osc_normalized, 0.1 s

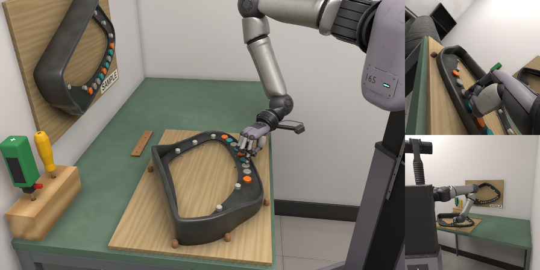R 327 -187 43, 41 26 -87, 82 31 48, 0, tips 18 37 68, 14 40 105, 5 37 62, -8 34 56. Base. Camera 710 541 583, -29 -82 -49, -94 34 -1

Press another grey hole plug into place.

[0.019, 0.051, 0.002, 0.000, 0.000, 0.000, 1.00, 0.000, 0.000, 0.000, 0.000, 0.010, -0.005, 0.000, 0.000, 0.000, 0.000, 0.000, 0.000, 0.000, 0.000, 0.000]
